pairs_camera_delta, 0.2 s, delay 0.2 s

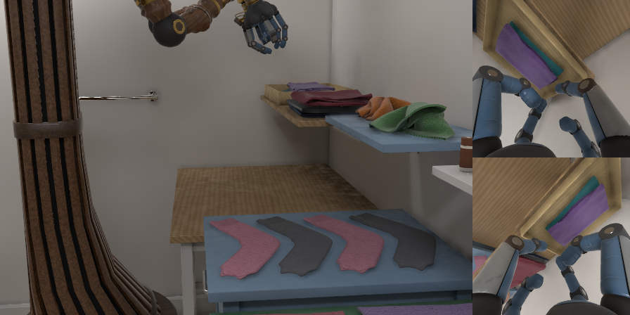R 146 -417 2010, 44 85 28, 89 -46 -1, 33, tips 0 -25 176, 34 0 132, 0 27 179, -34 0 133. L 140 -461 2238, 45 88 15, -89 45 1, 32, tips 0 24 177, 35 0 132, 0 -27 179, -34 0 132. Camera 1282, -1 -98 -20

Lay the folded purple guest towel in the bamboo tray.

R: position x=-58 y=+6 z=-53 rotation rx=-0.6 ry=+1.2 rz=-1.6 grip=-1 thumb thumb_x=+0 thumb_y=+0 thumb_z=+1 index index_x=+0 index_y=+0 index_z=+0 middle middle_x=+0 middle_y=+0 middle_z=+0 ring ring_x=+0 ring_y=+0 ring_z=+0 | L: position x=-37 y=+5 z=-20 rotation rx=+1.1 ry=-0.4 rz=-1.0 grip=-1 thumb thumb_x=+0 thumb_y=+0 thumb_z=+0 index index_x=-1 index_y=+0 index_z=+1 middle middle_x=+0 middle_y=+0 middle_z=+0 ring ring_x=+0 ring_y=+0 ring_z=+0
